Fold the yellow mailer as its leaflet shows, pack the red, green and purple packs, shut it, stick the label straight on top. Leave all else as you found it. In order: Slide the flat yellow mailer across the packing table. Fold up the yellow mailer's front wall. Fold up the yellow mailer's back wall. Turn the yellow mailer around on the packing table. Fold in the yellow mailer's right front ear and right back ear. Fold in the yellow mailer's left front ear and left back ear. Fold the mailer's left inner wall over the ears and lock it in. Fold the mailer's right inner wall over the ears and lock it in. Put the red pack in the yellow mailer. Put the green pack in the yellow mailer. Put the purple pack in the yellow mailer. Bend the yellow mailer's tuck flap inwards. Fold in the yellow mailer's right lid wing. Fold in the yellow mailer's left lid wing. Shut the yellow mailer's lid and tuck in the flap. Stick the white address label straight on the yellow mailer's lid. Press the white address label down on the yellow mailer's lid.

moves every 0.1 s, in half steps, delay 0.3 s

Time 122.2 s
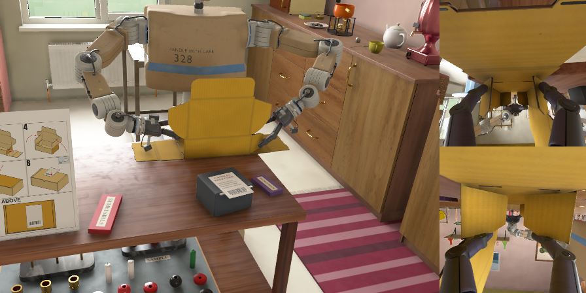C527 R482658592595516528471501596069t500456646i500542646e393620627 L543669610425562477528500404089t500554648i500448649e614605678

L437502483t500497499i500505499
L441506485t500503500i500499500
L449510488t500505500i500496500
L464510491t500507500i500494500
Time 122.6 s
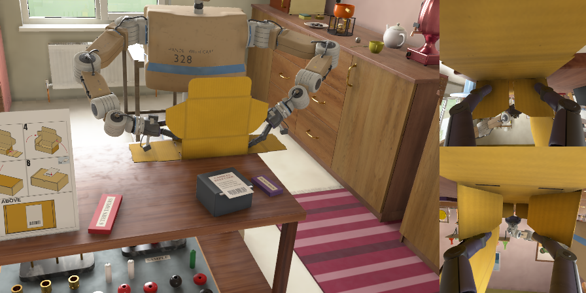C527 R482658592595516527472501596073t500454646i500543646e392620627 L533670607425562477528500404075t500546647i500454647e610606673

L482506496i500494500
Lt500504500i500495500
L498500501i500496500
L504498503t500503500i500496500
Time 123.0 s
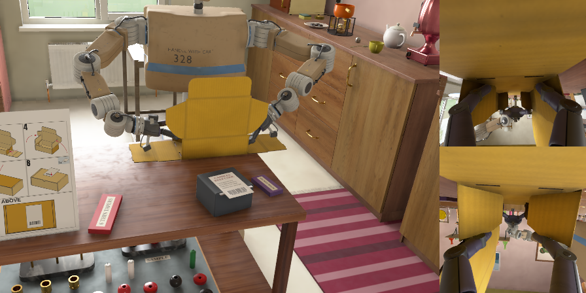C527 R482658592595516527472501596073t500454646i500543646e392620627 L524672605424562478528500404080t500550646i500453647e605609668

L512492505
L530486509i500496499
L548484516t500503499
L557486520
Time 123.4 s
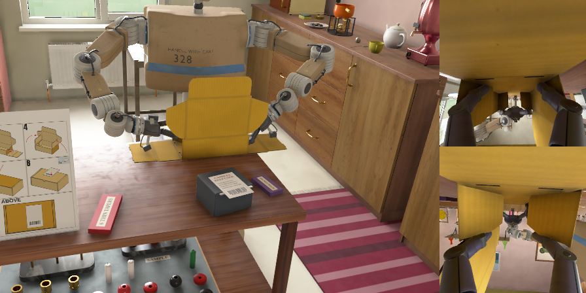C527 R482658592595516528472501596072t500454646i500543646e392620627 L524672605424562477528499404084t500551647i500451647e604609667

L562488520
L559490519t500502500i500497500
L555492519
L539494514
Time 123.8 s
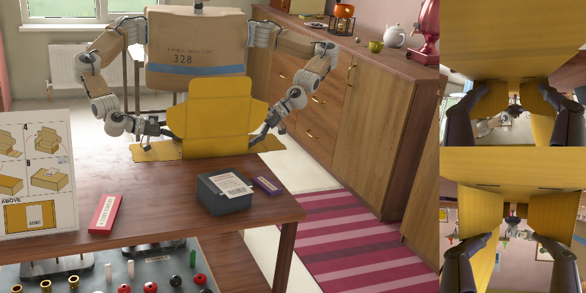C527 R482658592595516528472501596072t500454646i500543646e392620627 L532670607425562477528499404089t500554646i500448647e609607672

L517496507
hold
hold
R499498503500500500500
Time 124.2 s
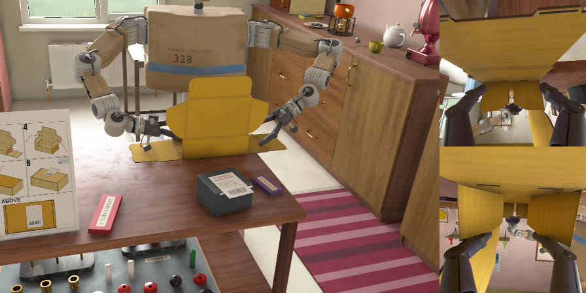C527 R482658592595516528472501596072t500455646i500543646e392620627 L544668611424561477528499404093t500556646i500445647e614606679

hold
hold
hold
hold
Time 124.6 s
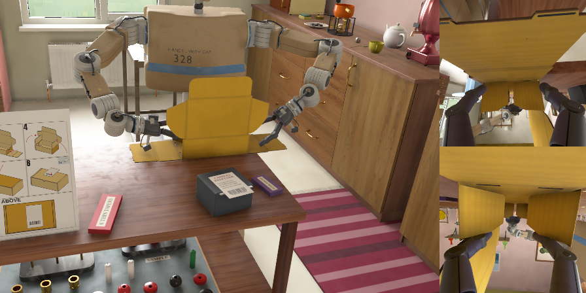C527 R482657592595516528472501596072t500455646i500543646e392620627 L544668611424562478528500404094t500556646i500445647e614605679

R498510505503500501500 L502496504
R497516508
R497518508
hold
hold
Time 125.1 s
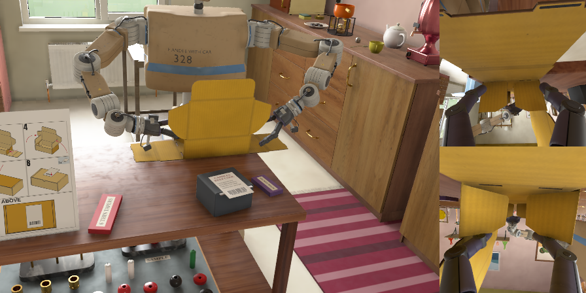C527 R482657592595516528472501596072t500455646i500544646e392620627 L544668611424562477528500404094t500556646i500445647e614605679

hold
hold
L505488509512490505500t500486500i500512500
R495514503 L510478515521480510500
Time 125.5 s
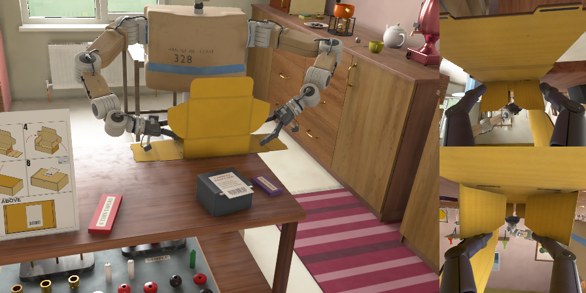C527 R482658592595516528471501596070t500456646i500542646e392620627 L544668611424562477528499404094t500556646i500445647e614605679

L514476518527474513500i500512500
R493514504 L514478518527476513500i500512500
R492516502 L514480518527478513500t500498500i500512500
L516482519525478514500t500497500i500512500
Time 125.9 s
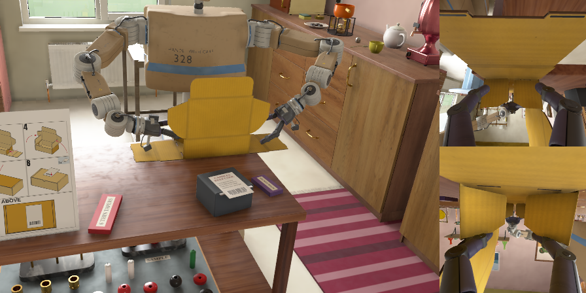C527 R482658592595516528471502596070t500456646i500542646e392620627 L546666612424561477534507406075t500545646i500453647e615605681

R492516502 L516484519526478516500t500489500i500512500
L518488518526480516500t500488500i500507500
R492516502 L520490517524482517500t500488500i500506500
R492516502 L520494517523484518500t500499499i500504499
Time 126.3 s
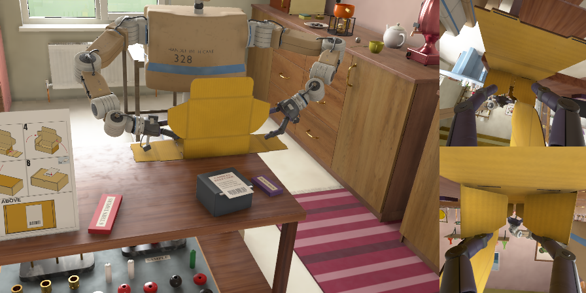C527 R482658592595516528471502596068t500457646i500542646e392620627 L548663615423559475546526415059t500541646i500465647e618605687

R490516503 L523498518523486519500t500496499i500510498
L524500517523486519500t500498500i500502500
L530502518526484520500t500494500i500505499
R492516502 L531502520526484520500t500497501i500497501
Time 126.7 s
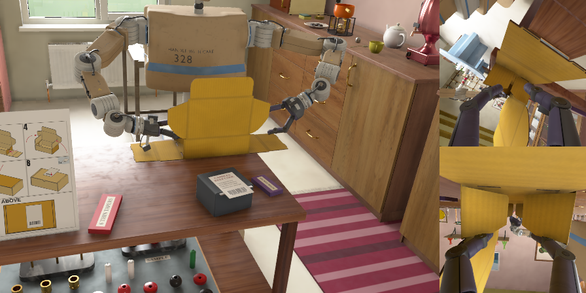C527 R482658592595516528471501596068t500457646i500541646e392620627 L553661619419553474554548431036t500528646i500475647e621607692

L532504519524484521500t500499500i500502500
R492516502 L532506519525484523500t500499500i500497501
L530508518525486523500
R492516502 L529508517527486522500
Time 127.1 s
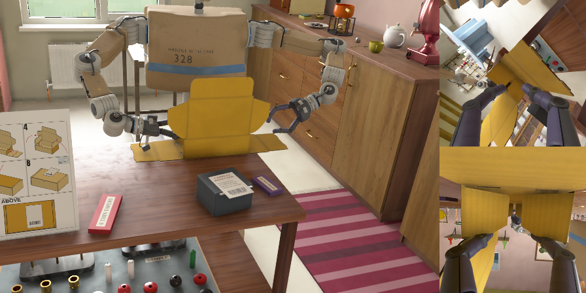C527 R481658592595516528471501596067t500457646i500540646e392620627 L559661623415546474552567447027t500524646i500480646e622609697

L523508515527488522500
L521510514527488522500
L517518511527488522500
L514528511528488524500
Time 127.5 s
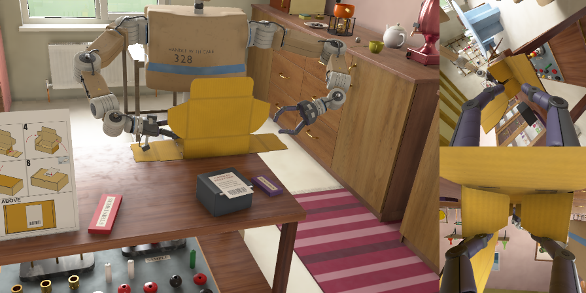C527 R481658592595516528471501596067t500457646i500540646e392620627 L566663626411537472545583466029t500523646i500478647e623611701

L509542509529490526500
L508554507527492527500
L507564505520494526500
L502566504513496525500t500501500
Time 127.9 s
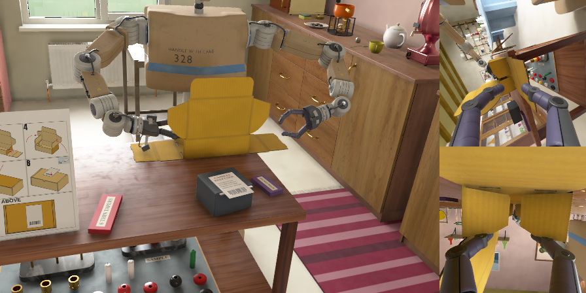C527 R481658592595516528471501596066t500457646i500540646e392620627 L570667629408528471533594487029t500523646i500477647e622615702

L488560495505498522500
L477552485500498518500
L465528480497498508500
L458506479
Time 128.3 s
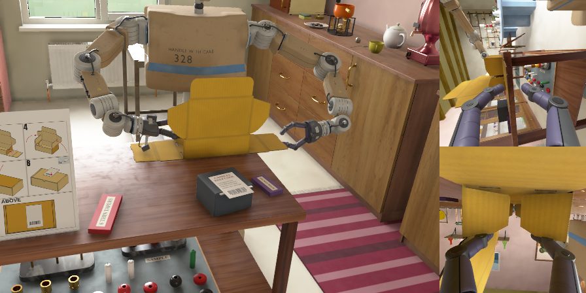C527 R481658592595516528471501596066t500457646i500540646e392620627 L572679629406515471515599503029t500523646i500477647e618627697

L463484485
L476468492500500500500
L485452497
L487438497
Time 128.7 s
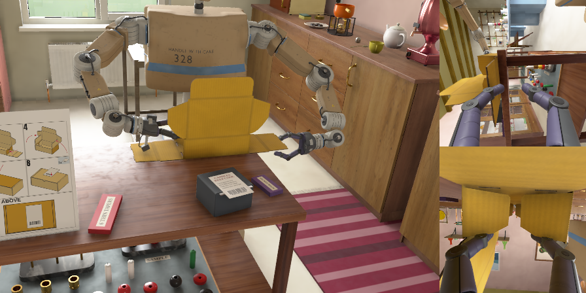C527 R481658592595516528471501596066t500457646i500540646e392620627 L567686626405507470507600503030t500524646i500477647e611636692

L485430497
L481430494i500499500
L474436489
L466444482
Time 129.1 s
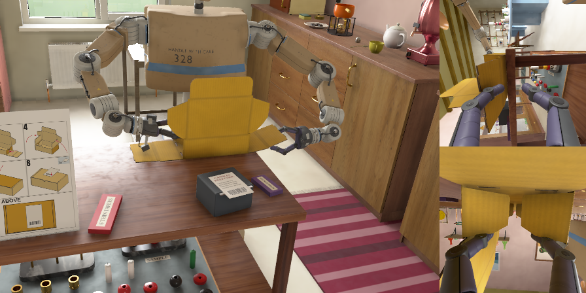C527 R481658592595516528471501596066t500457646i500540646e392620627 L562678624405507470507600503029t500524646i500478647e614632695

L457454473i500498500e500490487
L447460467
L442468467i500498500
L441474472
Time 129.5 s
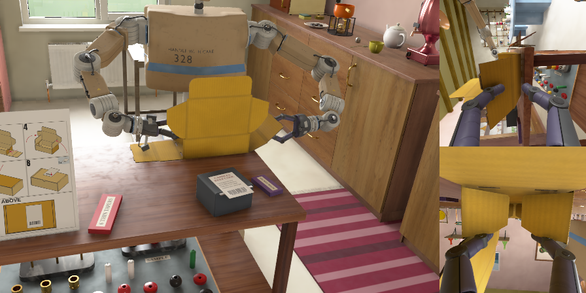C527 R480658592595516528471501596067t500457646i500541646e392620627 L558667623405507470507600503029t500524646i500478646e617628698

L444480479
L447482485
L466488491
Li500499501
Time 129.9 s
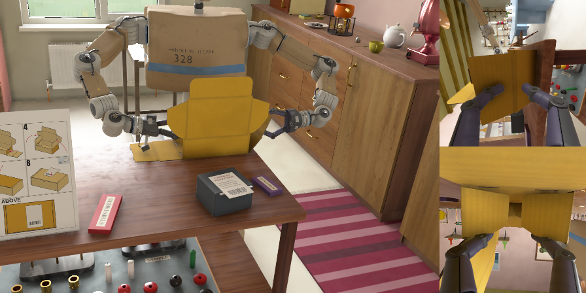C527 R481658592595516528471501596067t500457646i500541646e392620627 L547659615405507470507600503030t500524646i500477646e616628693

hold
Li500499501
L496498500
L480496497
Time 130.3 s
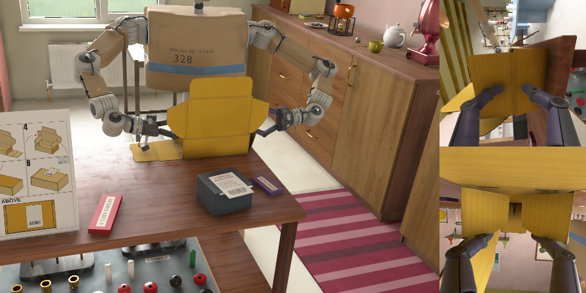C527 R481658592595516528471501596067t500457646i500541646e392620627 L540657613405507470506600503031t500524646i500477646e614629691

L467494492
L464492491502498495500
L472492494503498487500i500501500
L480490497508500476500
L486492498512500467500
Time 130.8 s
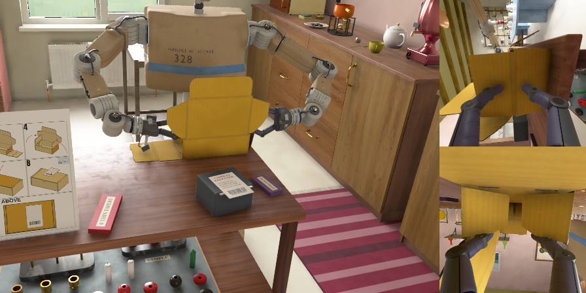C527 R481658592595516528471501596067t500457646i500541646e392620627 L537657612405507470506600503031t500524646i500476647e613630690

R493514504 L486492498512500462500
L486494498512500462500
R495514503 L487494497512500462500
L487496497512502462500
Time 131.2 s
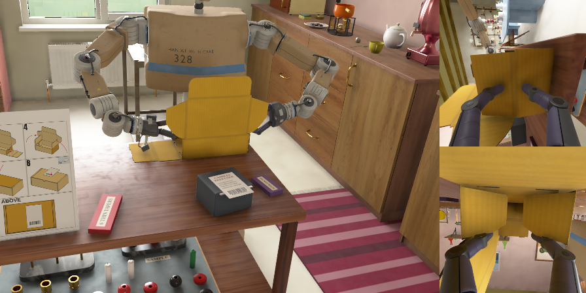C527 R480658592595516528471501596068t500457646i500541646e392620627 L533655611407522470521597508030t500524646i500477647e614625687

L488500499513502464500i500501500
R497514504503500501500 L486502498512500462500
L487504500514500461500e471450448
L488504499514500461500i500503499
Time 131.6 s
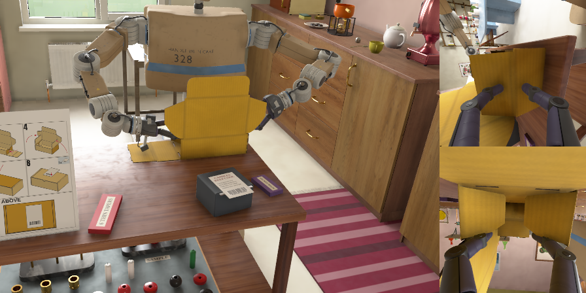C527 R480658592595516528472501596070t500456646i500542646e391620627 L531655611415544472542590514031t500524646i500476647e614617681

L488506499514500461500i500504499
L487510497514500461500i500505499
R497514504 L487514497512500462500i500506499
L488516499510500463500i500507499
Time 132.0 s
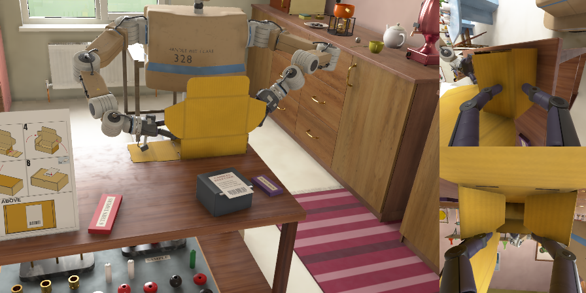C527 R480658592595516528471501596070t500456646i500542646e391620627 L530656610431568478565573521033t500524646i500474647e609608672

L490516503501498463500
R496514505 L491516505491498464500
L494514505482500464500i500504500e466470477
R497514504 L495516507480500465500e465464480
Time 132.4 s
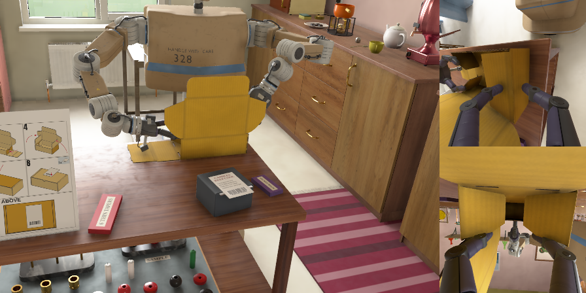C527 R480658592595516528471501596070t500456646i500542646e391620627 L528658610448583483579555525032t500524646i500475646e598599661

L496518506480500465500i500503501e459468478
L496520506483502466500e450468476
L496520506484502465500i500500502e437464474
L496520505486498464500e423464472
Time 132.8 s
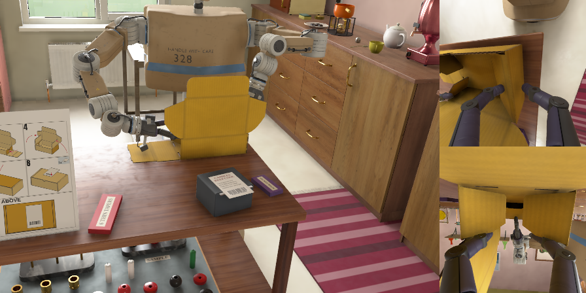C527 R480658592595516528471501596069t500456646i500542646e391620628 L527661610472592473591534522028t500524646i500479645e591593657

R497514504 L496518505486496464500i500498502e410462474
L495518503488496463500e399464478
L496518502492498462500i500498502e390470483
R497514504 L496518502496500462500e386478489
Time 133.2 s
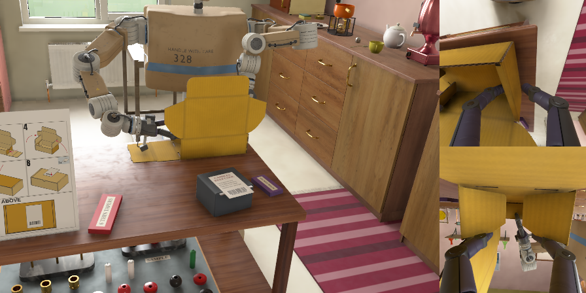C527 R479658592595516528471501596069t500456646i500542646e391620627 L527663610494592461597515519027t500524646i500480646e580585652

R497514504 L498520501500502462500e387488495
R497514504 L500524500501504463500e396500499
L503520501503504476500i500497502e433506501
hold
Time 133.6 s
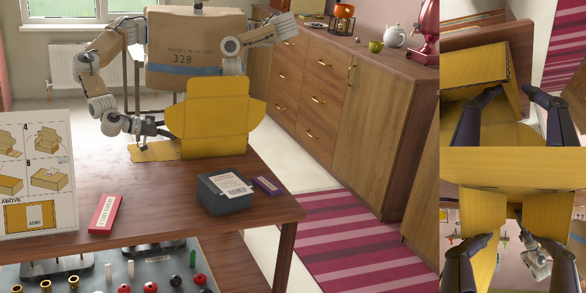C527 R479658592595516528471501596068t500456646i500541646e391620627 L527666610514588455598494520028t500524646i500479646e559578649

hold
hold
Li500499501
Lt500496500i500501500
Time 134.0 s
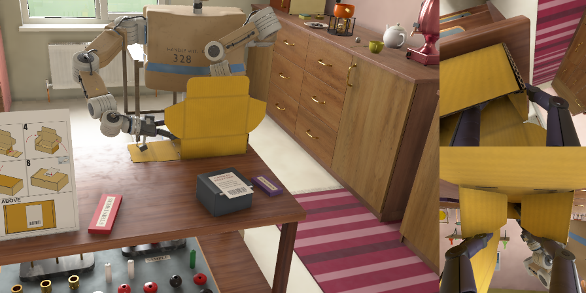C527 R479658592595516528471500596067t500457646i500541646e391620627 L526668609530584454595475517030t500524646i500477647e546577650

Le491502500
Lt500496500
Lt500496500i500500501
L505508504t500496500
L505508504502500499500t500496500
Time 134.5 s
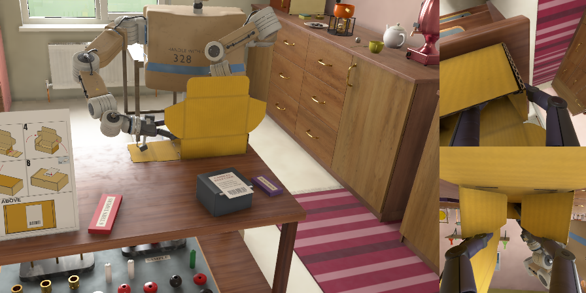C527 R479658592595516528471500596067t500457646i500541646e391620627 L526668609530584454595475517027t500521646i500477646e545576650

Lt500497499i500505499
Lt500487495i500520493
Lt500478489i500534484
Lt500475486i500539480
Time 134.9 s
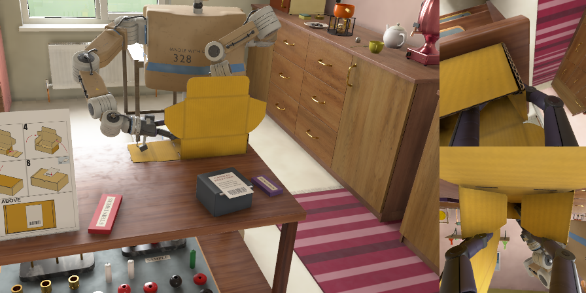C527 R479658592595516528471500596067t500457646i500541646e391620627 L526668609530583454595475517024t500517646i500476646e545576650

Li500534483
Lt500481490i500524489e488494504
L500502504t500480490
Lt500479489i500526487
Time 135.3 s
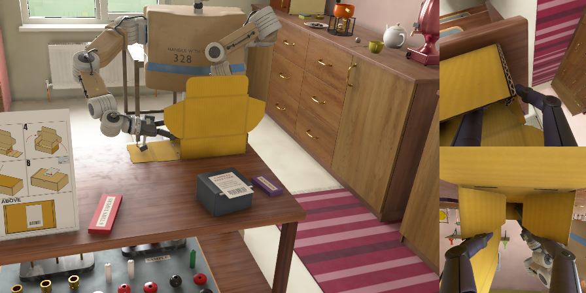C527 R479658592595516528471500596068t500457646i500541646e391620628 L527668609530584454595475517004t500510643i500489642e545576650

L502502504t500478489i500527486
Li500528485
L503504505
hold
L505504504
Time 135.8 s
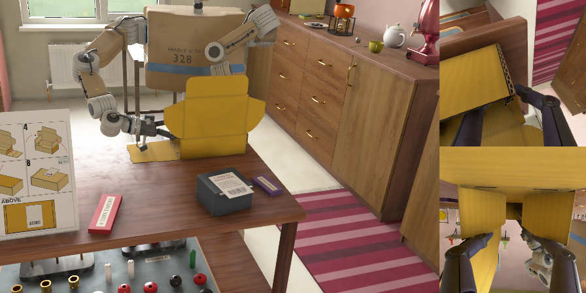C527 R479658592595516528472500596068t500457646i500541646e391620628 L527668609530583454595475517004t500509643i500488643e544575650

L505504504501498502500
L507504505
L507504505
L507504505500500500500
hold
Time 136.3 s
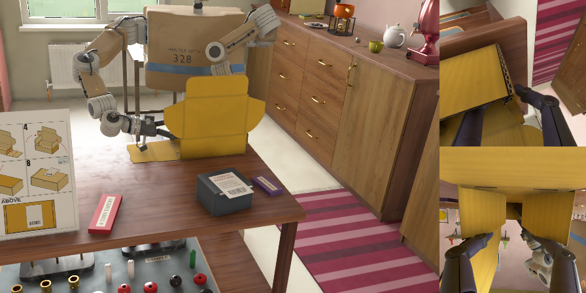C527 R479658592595516528471500596068t500457646i500541646e391620628 L527668609530584454595476518003t500508643i500488643e545575650

hold
L501498502500500500500
hold
hold
hold
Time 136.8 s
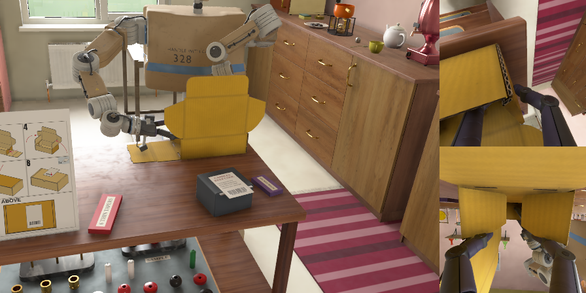C527 R479658592595516528471500596068t500457646i500541646e391620628 L528668609530583453595476518003t500508643i500487644e545575650

Lt500482490i500527486
Lt500491496i500513495
Lt500501500i500500501
Lt500502500i500498500
Lt500504500i500496500
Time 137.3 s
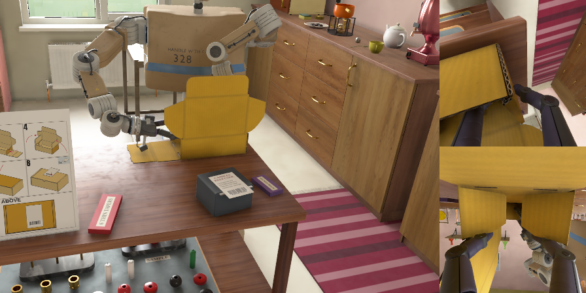C527 R479658592595516528471500596068t500457646i500541646e391620628 L528668609529583453595476518004t500508644i500488644e545575650

Lt500511500i500492500
Lt500512501i500490501
Lt500508502i500493502
L501498502t500504501i500498501
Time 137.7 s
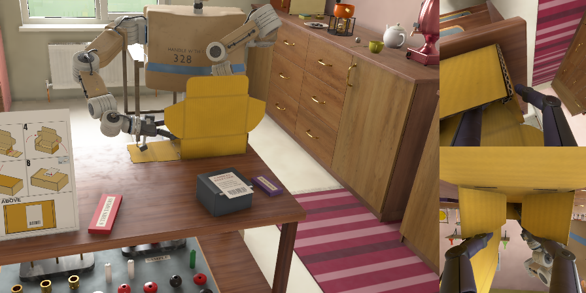C527 R479658592595516528471500596068t500457646i500541646e391620628 L528668609530583453595476518010t500511644i500484644e545575651

L500486500505494506500i500501501
L496468497513484516500t500501500
L498456496516480523500e537470510
L498448496518480527500e543466514
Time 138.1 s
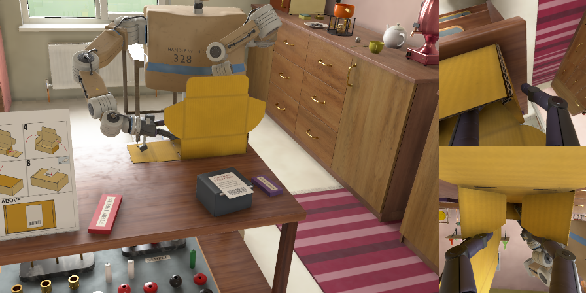C527 R479658592595516528471500596068t500457646i500541646e391620628 L528668609530583453595476518030t500522646i500476646e545575650

L501448497518484527500e550472515
L504450498519486528500e557480514
L513460503516494532500
L522470504513500534500
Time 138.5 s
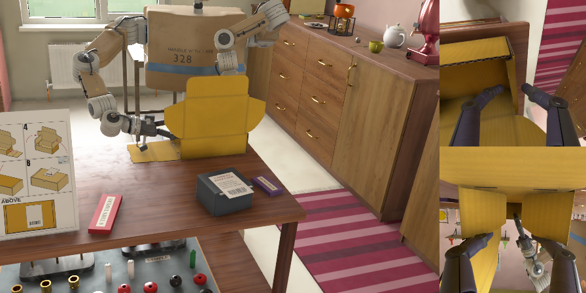C527 R479658592595516528471500596068t500457646i500541646e391620628 L527661609523591466595487527029t500523646i500477646e552569652

L529486508509502527500
L528500510506502517500
L518506509
hold
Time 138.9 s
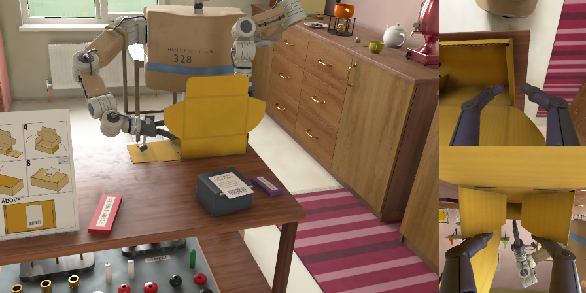C527 R479658592595516528471500596068t500457646i500541646e391620628 L529652609501598478595506532029t500523646i500477646e567566655

hold
hold
hold
L501504502
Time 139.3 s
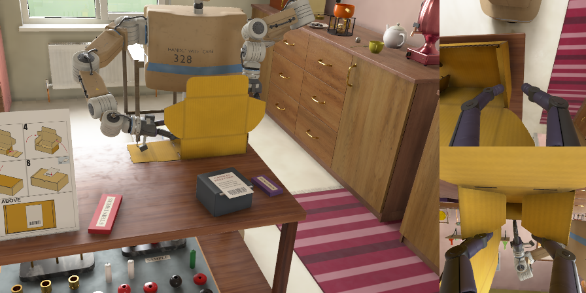C527 R479658592595516528471500596068t500457646i500541646e391620628 L532653610496598480594510531029t500523646i500477646e575568657

L503510501
L503514501
L501514502
L503518501i500500501
L504520503
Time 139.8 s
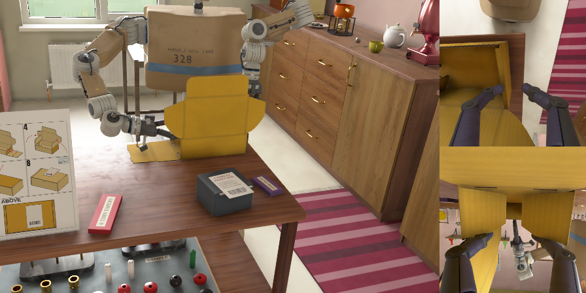C527 R479658592595516528471500596068t500457646i500541646e391620628 L532654610496598480594510531029t500523646i500477646e575569657

L504520503i500499502
L504520503i500498503
hold
Li500497504
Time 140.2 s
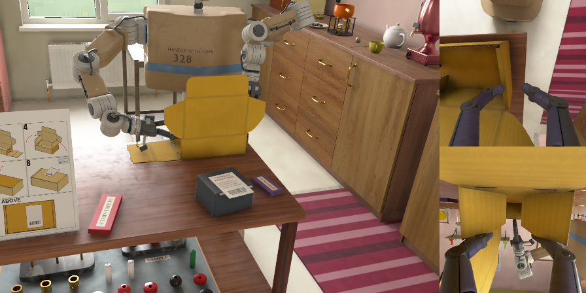C527 R479658592595516528472500596068t500456646i500541646e391620628 L532655610495598479594512531028t500523646i500478645e576570656

Li500496505
hold
Li500495506
L506520504
Li500494506
L506524504i500493505
L506528504
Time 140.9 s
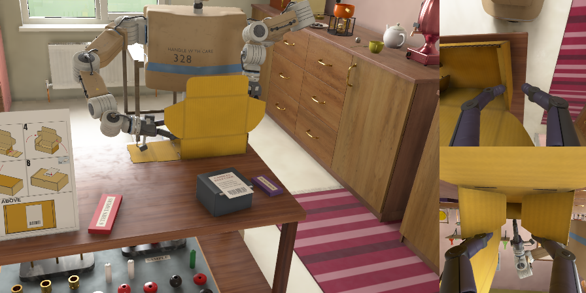C527 R479658592595516528472500596068t500456646i500541646e391620627 L532655610494598479594513531027t500523646i500479645e576570656

L506530504i500492505
Li500491505
L506530504i500491506
Li500490506
hold
L506532504i500489506
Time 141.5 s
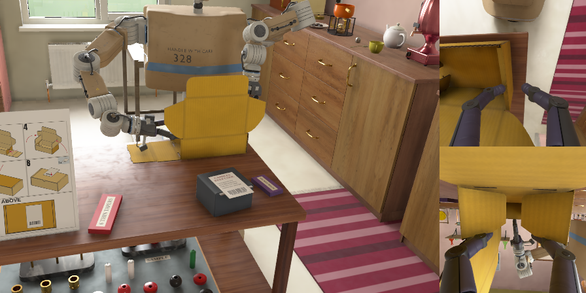C527 R479658592595516528472500596068t500456646i500541646e392620627 L532655610493597479594513531027t500523646i500479645e576570657

L506532504504500494500i500488506
hold
Li500487507
Li500487507
R499512503 L506528504t500505500i500481506
R499498503 L506508504i500479506
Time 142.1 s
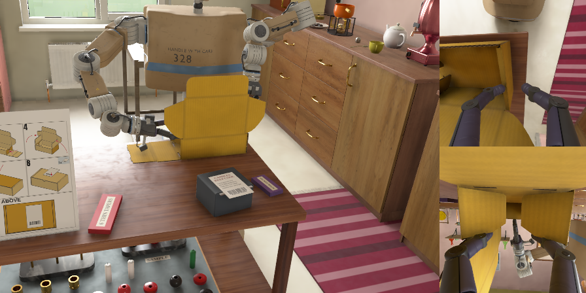C527 R479658592595516528472500596068t500456646i500541646e392620627 L532655610493597478594514530027t500523646i500479645e577570657

R499484503 L504486503i500478505
R499474503 L498464501i500490501
R496468506 L494452505500500500500i500508497
R480472501496498505500t500499500i500502500 L484466504502500513500i500512496
R461478491493496513500t500499500 L466478495505502527500i500510497
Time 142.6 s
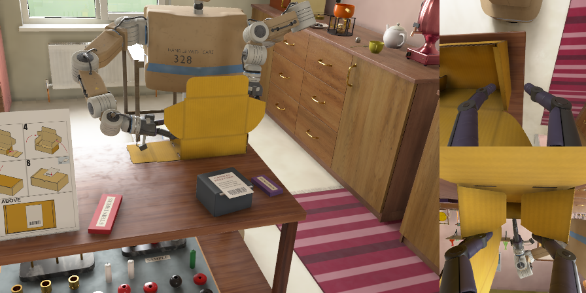C527 R479657591595516528472499596070t500456646i500542646e390619628 L533656610495598480594511531050t500528646i500461651e576570657

R443486482490494521500 L444488488508504541500i500505498
R434488478492494524500 L429494485509504547500
R438490480496496522500 L427498488506502538500
R446492487502498521500 L429506494502502521500e478524480
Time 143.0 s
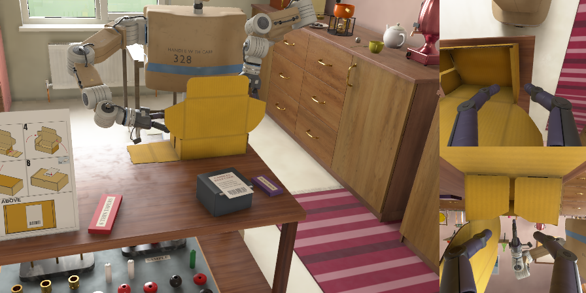C527 R473652590593522529470501595074t500455646i500545646e387614628 L527648609483597482593522530041t500528646i500470647e577568658

R453496495509502518500 L435522500
R457498500511506517500 L437538503499500503500
R461504507515510517500 L441550508
R463502512518514518500 L449554510
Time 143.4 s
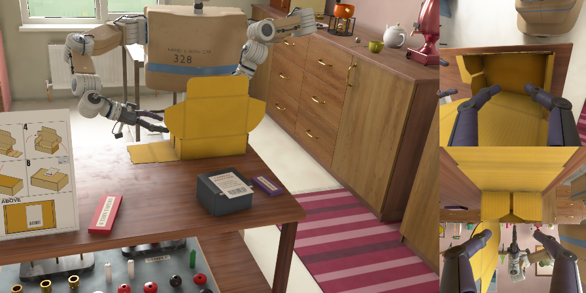C527 R461651586588536531468497595074t500454646i500545646e386604627 L511648607462592487587540530040t500528646i500472646e578575655

R464504518521518519500 L459554512
R467506519522520520500 L468550512
R470508525525524518500 L477546512
R475510526527526518500 L483540511
